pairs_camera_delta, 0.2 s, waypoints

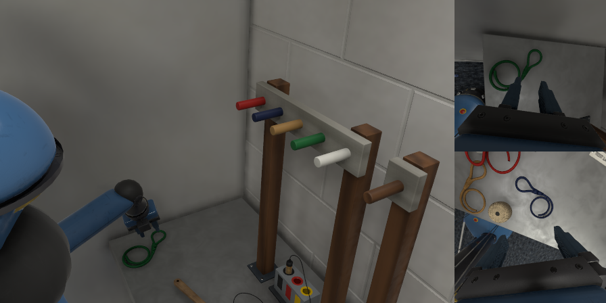R 135 508 619, 3 85 52, 90 21 -39, 94. L -240 237 1261, 8 57 82, 93 -35 15, 37. Base. Camera 1728, 1 -87 -50

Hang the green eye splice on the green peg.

R: position x=+0 y=+0 z=+0 | L: position x=-5 y=+19 z=+26 rotation rx=+1.3 ry=+12.0 rz=+20.9 | base forward=+0 left=+0 turn_left=-0.1
